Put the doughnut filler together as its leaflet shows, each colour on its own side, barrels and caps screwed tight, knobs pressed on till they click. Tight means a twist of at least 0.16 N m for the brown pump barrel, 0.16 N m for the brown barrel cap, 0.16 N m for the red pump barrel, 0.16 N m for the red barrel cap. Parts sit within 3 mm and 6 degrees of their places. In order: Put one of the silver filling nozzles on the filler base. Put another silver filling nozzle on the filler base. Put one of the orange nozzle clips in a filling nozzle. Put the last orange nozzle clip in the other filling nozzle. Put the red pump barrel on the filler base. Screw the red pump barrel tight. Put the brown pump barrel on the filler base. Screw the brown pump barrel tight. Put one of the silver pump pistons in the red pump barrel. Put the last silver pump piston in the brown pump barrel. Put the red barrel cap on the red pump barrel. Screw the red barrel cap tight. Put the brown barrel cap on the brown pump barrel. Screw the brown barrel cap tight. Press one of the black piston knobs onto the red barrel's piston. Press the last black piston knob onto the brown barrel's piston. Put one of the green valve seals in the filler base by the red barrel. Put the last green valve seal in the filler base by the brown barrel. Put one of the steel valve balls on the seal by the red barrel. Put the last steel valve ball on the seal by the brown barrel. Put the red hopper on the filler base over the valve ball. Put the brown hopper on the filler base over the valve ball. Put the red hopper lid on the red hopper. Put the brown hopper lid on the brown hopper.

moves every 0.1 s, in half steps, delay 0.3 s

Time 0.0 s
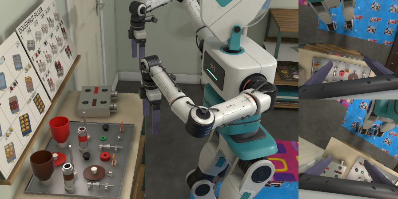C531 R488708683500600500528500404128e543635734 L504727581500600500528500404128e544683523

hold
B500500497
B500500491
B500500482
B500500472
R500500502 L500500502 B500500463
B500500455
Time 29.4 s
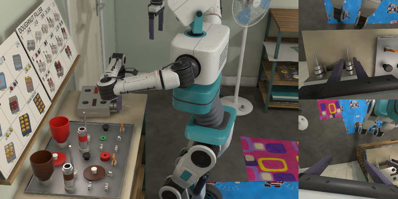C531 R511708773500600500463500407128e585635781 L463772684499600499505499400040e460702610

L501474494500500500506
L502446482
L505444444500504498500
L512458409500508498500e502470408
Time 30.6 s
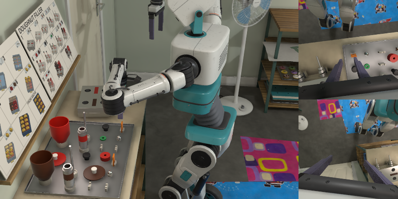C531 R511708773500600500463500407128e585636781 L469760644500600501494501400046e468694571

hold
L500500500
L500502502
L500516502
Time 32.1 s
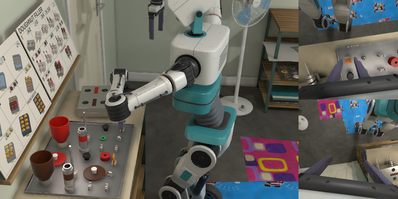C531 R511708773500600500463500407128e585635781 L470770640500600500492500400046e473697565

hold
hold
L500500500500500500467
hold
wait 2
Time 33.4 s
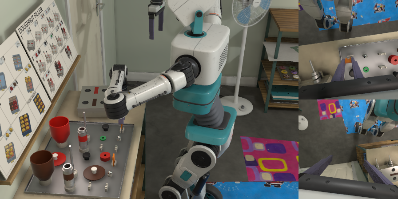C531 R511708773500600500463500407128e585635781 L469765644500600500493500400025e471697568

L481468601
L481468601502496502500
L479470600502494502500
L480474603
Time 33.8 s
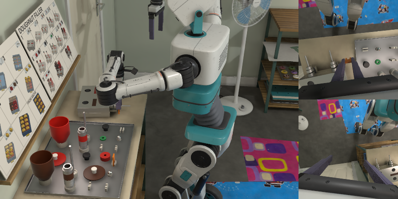C531 R511708773500600500463500407128e585635781 L464758666501600499497499400025e461695589

L480482603502496500500e503482597
L478492602502494502500
L479506600502496502500
L481516595502496502500
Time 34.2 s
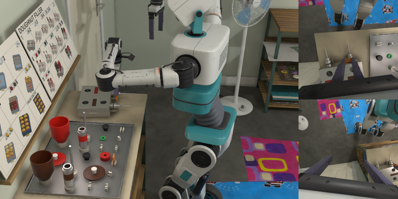C531 R511708773500600500463500407128e585635781 L459751692501600499501499400025e458691618

L485518571
L488514545504498502500
L492508521
L497504506
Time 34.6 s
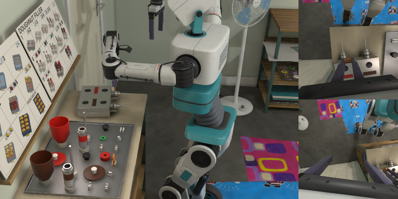C531 R511708773500600500463500407128e585635781 L455754712501600499504499400025e464691638

hold
hold
hold
L500504500
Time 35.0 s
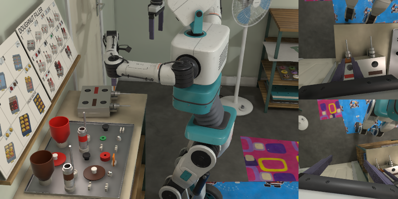C531 R511708773500600500463500407128e585635781 L455755715500600500504500400025e465691640

L500510500
L500512500
L500510500
L500510500
L500512500
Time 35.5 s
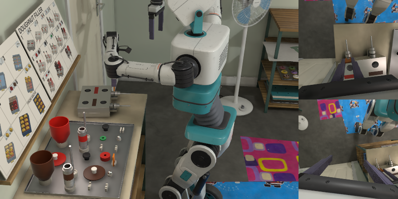C531 R511708773500600500463500407128e585635781 L454756715500600500504500400025e465692640

L500512500
L500512500
L500510500
L500510500
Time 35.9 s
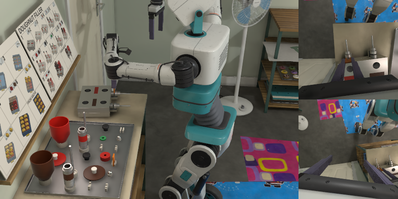C531 R511708773500600500463500407128e585635781 L454759715500600500504500400025e465694640

L500512500
L500512500
L500510500
L500510500
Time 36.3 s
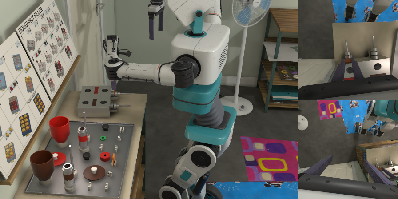C531 R511708773500600500463500407128e585635781 L455761715500600500504500400025e465695640

L500512500
L500512500
L500510500
L500506500
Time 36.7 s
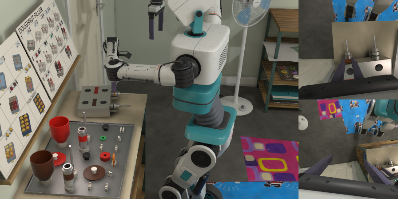C531 R511708773500600500463500407128e585635781 L454764715500600500504500400025e465696640

hold
hold
L500502500500500500517
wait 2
L500500500
hold
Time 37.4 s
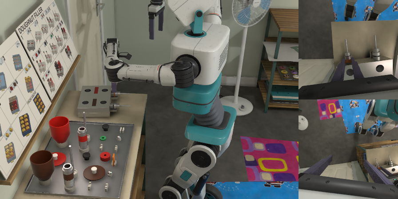C531 R511708773500600500463500407128e585635781 L454765715500600500504500400025e465697640

hold
hold
hold
L500472500500500500504e496478500
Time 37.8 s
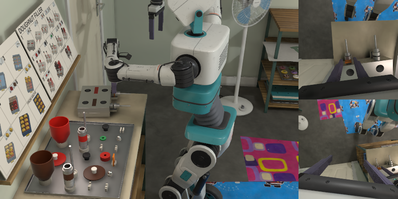C531 R511708773500600500463500407128e585635781 L454765715500600500504500400042e465697640

L501446494
L501442468500502500500
L504454436
L506474410500502500500
L508492394498504498500
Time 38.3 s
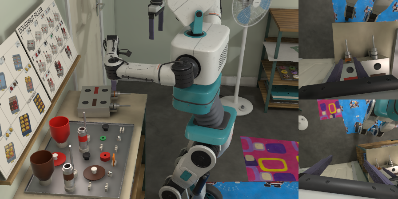C531 R511708773500600500463500407128e585635781 L454759714500600500505500400042e464693639

L508502386e484500390
L508502386498502498500e492498387
L510500386
L510502386498502498500
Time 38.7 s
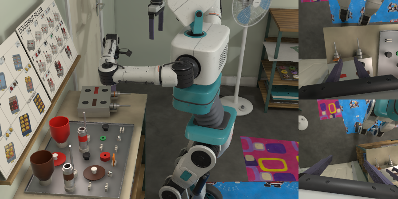C531 R511708773500600500463500407128e585635781 L456752696500600501502501400046e459692621

L508502388498504498500
L508502388
L508502386498504500500
L508502386
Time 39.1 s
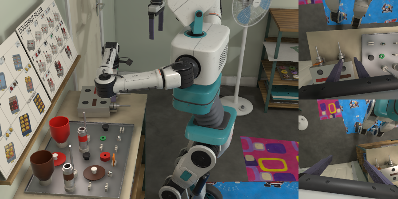C531 R511708773500600500463500407128e585636781 L458752668500600501500501400046e461692589

L508502386498502498500
L508502386498502498500
L508502388498504498500
L508506388
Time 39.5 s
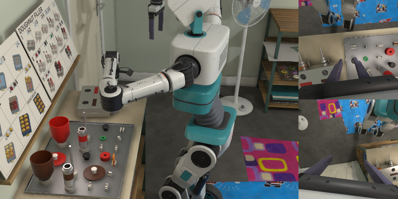C531 R511708773500600500463500407128e585636781 L460752646499600501498501400046e468692571

L508510388498502500500
L508516388498502500500
L508522390498502500500
L508526392498504500500
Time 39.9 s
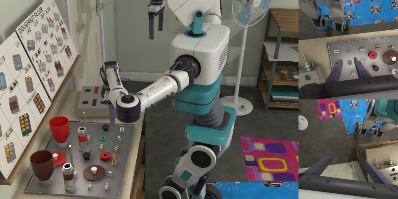C531 R511708773500600500463500407128e585636781 L462753617500600501496501400046e492688545

L508528396
L507528406e574482477
L505520428498502500500
L502512454
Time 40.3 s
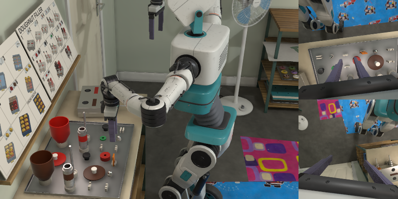C531 R511708773500600500463500407128e585636781 L464758596500600501494501400046e509683536

L502508478
L501502494
L502500498500500500500
hold
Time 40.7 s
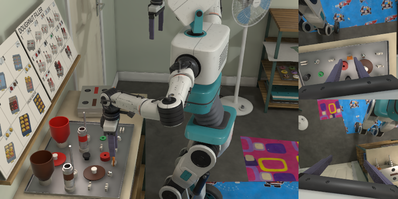C531 R511708773500600500463500407128e585635781 L465763579500600500492500400046e522680532

hold
L498516502
L498532502
L498532500
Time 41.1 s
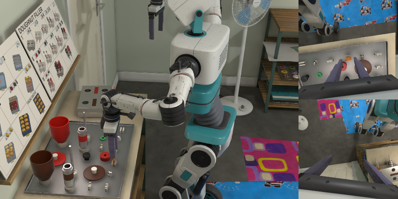C531 R511708773500600500463500407128e585635781 L465763579500600500492500400046e522679532

L500524500
L500514500
hold
hold
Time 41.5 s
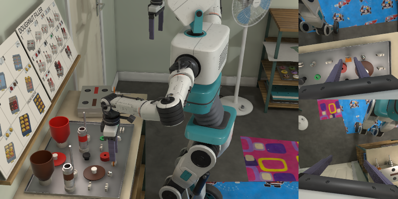C531 R511708773500600500463500407128e585635781 L465768579500600500492500400046e520680533

L500498498500500500460
L500498498500500500460
L500500500500500500460
hold
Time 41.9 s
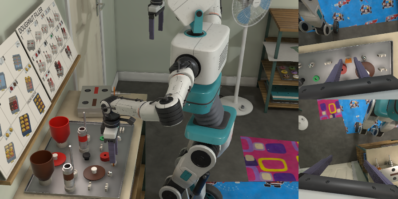C531 R511708773500600500463500407128e585635781 L465770579500600500492500400046e520680533

L500500500500500500471
hold
hold
hold
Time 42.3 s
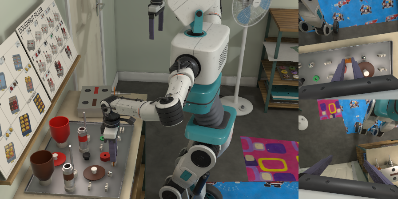C531 R511708773500600500463500407128e585635781 L465770579500600500492500400025e520680533

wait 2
L499480514
L497458532500498500500
L494448560
L492448588500498500500
L491452602500496500500
L492460604500496498500
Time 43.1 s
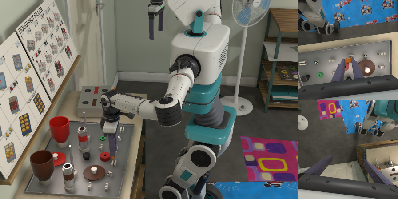C531 R511708773500600500463500407128e585635781 L464763584500600500493500400025e519680533

L492470606500496498500
L492480610
L490490612502496500500
L490498614e410516582
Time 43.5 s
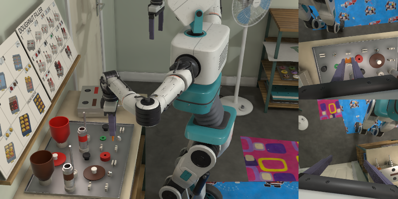C531 R511708773500600500463500407128e585635781 L462753606500600499496499400025e501685539

L492500614502496500500e417512591
L492500614e427506596
L492502614502498500500e436506603
L490504612502496502500
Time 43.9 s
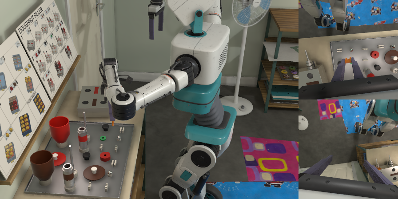C531 R511708773500600500463500407128e585635781 L460751631501600500499500400025e479689556

L492506612502496502500
L492506612502496500500
L490510608
L491510600502498502500
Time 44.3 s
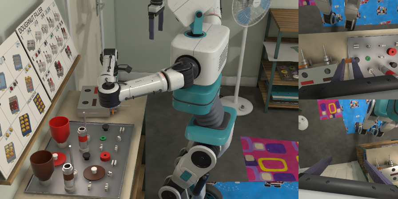C531 R511708773500600500463500407128e585636781 L458752656501600499502499400025e464691579

L493508574502498502500
L496506548
L498504522
L497502506502500500500
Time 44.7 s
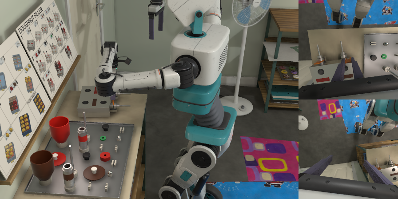C531 R511708773500600500463500407128e585636781 L456754679501600499504499400025e458693603

L498500500
hold
hold
L500504500
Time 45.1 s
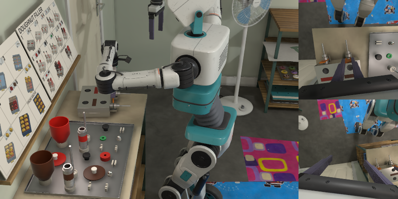C531 R511708773500600500463500407128e585636781 L456755684501600500504500400025e458694609

L500510500
L498512500
L498512500
L500512498
L502510498
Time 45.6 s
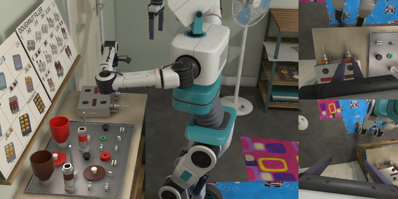C531 R511708773500600500463500407128e585636781 L456756684501600500504500400025e458694609

L502510500
L500512500
L500512500
L500510500
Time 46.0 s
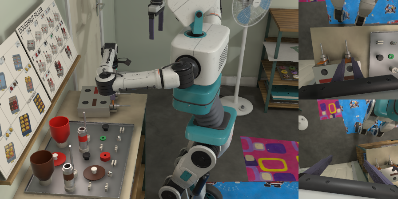C531 R511708773500600500463500407128e585636781 L456758684501600500504500400025e458695608

L500510500
L500512500
L500512500
L500512500
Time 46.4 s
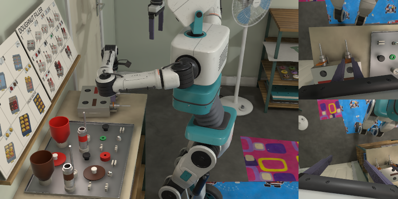C531 R511708773500600500463500407128e585636781 L456760684501600500504500400025e459697608

L500510500
L500510500e500496498
L500510500
hold
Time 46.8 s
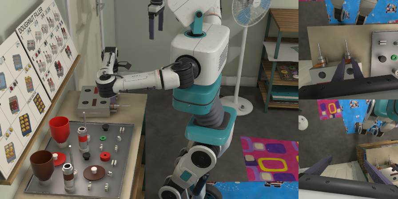C531 R511708773500600500463500407128e585636781 L456764683501600500504500400025e459698608

hold
L500504500500500500517
hold
L500502500
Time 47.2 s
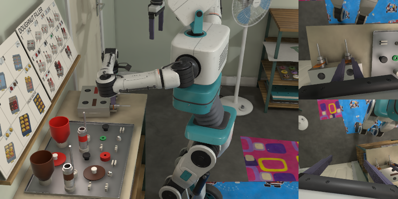C531 R511708773500600500463500407128e585635781 L456765684500600500504500400025e459698608

L500498500
hold
hold
hold
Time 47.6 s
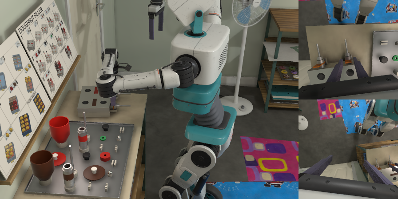C531 R511708773500600500463500407128e585635781 L456765684501600500504500400042e459698608

L498474496500498500522
L494448483
L484442452500496500500
L473448421500492500500
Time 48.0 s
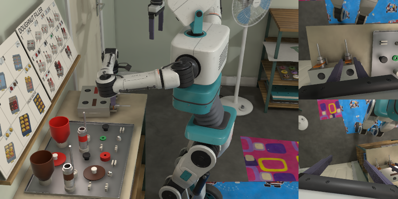C531 R511708773500600500463500407128e585635781 L456762683500600500505500400042e459697608

L473456403500492498500
L475466397498492498500
L480482394498490500500e527486404
L486496390498490500500e535490403
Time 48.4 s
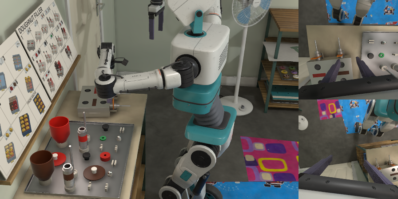C531 R511708773500600500463500407128e585635781 L452752671500600501509501400064e459693598

L488502388498492500500e543496406
L488506388498492500500e551496408
L490506389498490500500e558494411
L490508389498490498500e562490419
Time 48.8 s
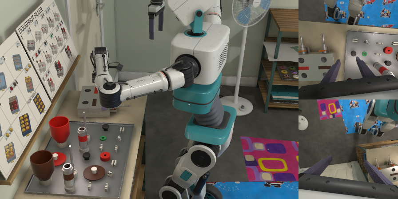C531 R511708773500600500463500407128e585635781 L447748643500600501516501401064e468690571

L486508390500492498500
L476510393498492500500
L452512411498490500500
L432514435498490500500
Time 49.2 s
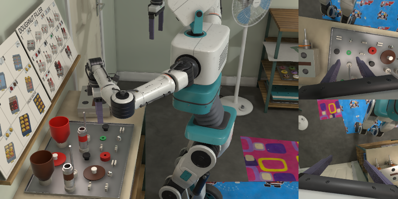C531 R511708773500600500463500407128e585635781 L445750621501600501522501403064e478688557

L435514464498492500500
L449510487498494502500
L472504497
hold
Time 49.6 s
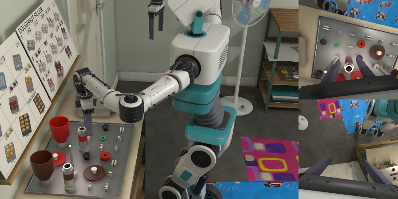C531 R511708773500600500463500407128e585635781 L434752604501600501529500404064e486688549

hold
hold
L500516500
L500532500
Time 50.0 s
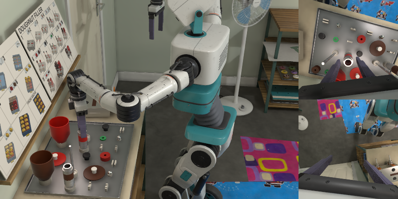C531 R511708773500600500463500407128e585635781 L429753603500600500531500405064e483689551

L498538502
L498538502
L500532500
L500524500
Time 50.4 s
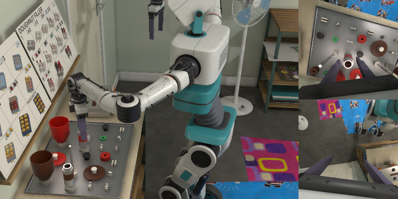C531 R511708773500600500463500407128e585635781 L429759603500600500531500405064e483690551

L500514500
hold
hold
L500500500500500500460
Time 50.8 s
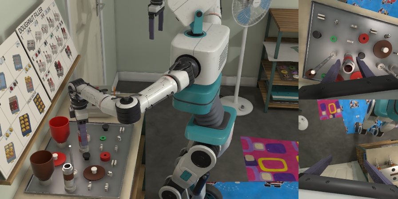C531 R511708773500600500463500407128e585635781 L429764603500600500531500405064e483691552

L500500500500500500460
L500500500500500500460
hold
L500500500500500500460
L500500500500500500490
L500500500500500500490
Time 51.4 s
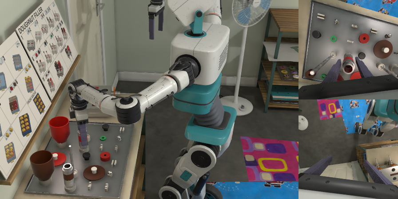C531 R511708773500600500463500407128e585635781 L429765603500600500531500405047e483691552

L500500500500500500490
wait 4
L500474500
L506450501
L528434503500502500500
L554432507500504500500
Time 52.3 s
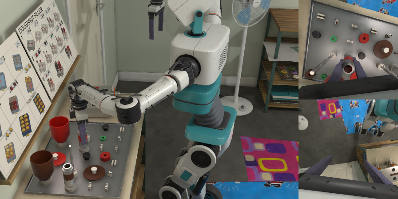C531 R511708773500600500463500407128e585635781 L429764603500600500531499405037e483691552

L564436526500506500500
L559444552500508498500
L534466584500508498500e461494533
L508488605500508498500e436498560
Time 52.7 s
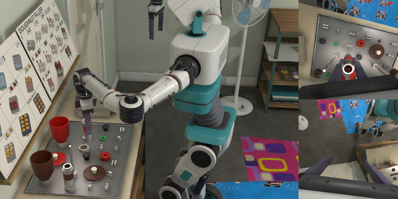C531 R511708773500600500463500407128e585635781 L437750604499600500529500404037e486688549

L497498614500508498500
L498498614500506500500
L496496614502506502500
L496498614502506502500
